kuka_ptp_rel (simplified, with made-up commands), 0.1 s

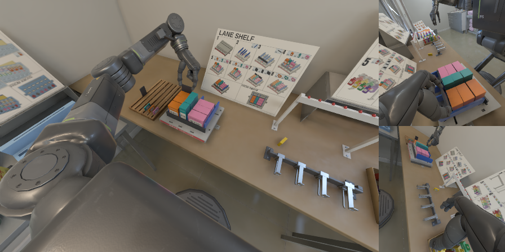R joints 94 107 -70 120 119 -76 -29, 295 -403 209, 0 1 -100, 71 70 1, 79, tips 15 0 124, 24 94 126, 6 94 125, -10 40 66, -21 39 60. L joints 84 42 -66 56 117 -109 -61, 489 286 141, -38 0 -93, 2 100 0, 32, tips 15 -14 124, 15 -77 126, 6 -45 63, -10 -42 56, -22 -42 51. Torso joints 270. Base. Head 29 52. Camera 85 36 499, 49 30 -82, 49 -87 -3

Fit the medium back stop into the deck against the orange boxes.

R: GRIP(79.2)
L: PTP_REL {A1 -0.91, A2 0.12, A3 0.04, A4 0.29, A5 -0.29, A6 0.67, A7 -0.46}
L: GRIP(16.3)
